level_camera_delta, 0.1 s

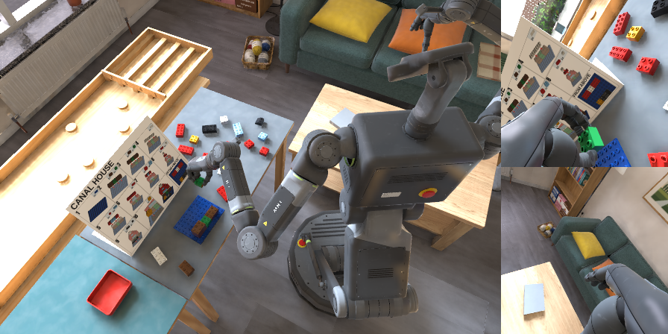R 546 785 991, 0 100 0, -5 0 100, 96, tips 15 -12 123, 21 106 124, 4 106 125, -13 107 122, -28 104 102. L -232 1095 628, -17 94 -30, 88 0 -48, 26, tips 15 -27 124, 23 -67 125, 6 -67 125, -10 -43 56, -22 -41 51. Base. Camera 1207, -3 85 53, 100 4 0

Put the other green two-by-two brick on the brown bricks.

R500500500 L508503437500502500485t503470489i499516495m500515494r500500500l500500500 B500500500
